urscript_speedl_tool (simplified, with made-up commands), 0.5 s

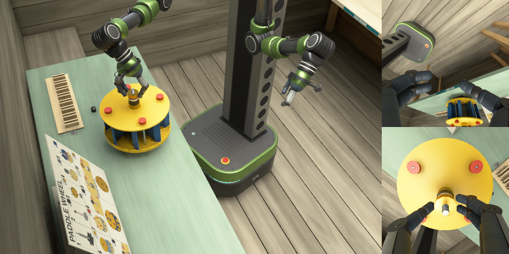R -217 995 1157, -1 100 0, -95 -1 32, 39, tips 0 -29 145, 12 28 147, -12 28 147. L 335 1028 1149, -33 94 11, -34 -1 -94, 45, tips 0 32 129, 12 -30 130, -12 -31 131. Base. Camera 1230, 0 71 70, 100 1 0

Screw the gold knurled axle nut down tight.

right: speedl(in_tool([0.000, 0.000, 0.004, -0.01, 0.00, 0.71]), a=5)
right: rq_move(217)
right: set_thumb([0.000, 0.019, -0.006])
right: set_index([0.000, -0.019, -0.004])
right: set_middle([0.000, -0.014, -0.005])
left: speedl(in_tool([0.000, 0.001, 0.000, 0.00, 0.00, 0.00]), a=5)
left: rq_move(163)
left: set_thumb([0.000, 0.000, 0.000])
left: set_index([0.000, 0.000, 0.000])
left: set_middle([0.000, 0.000, 0.000])
set_base([0.000, 0.000, 0.000])
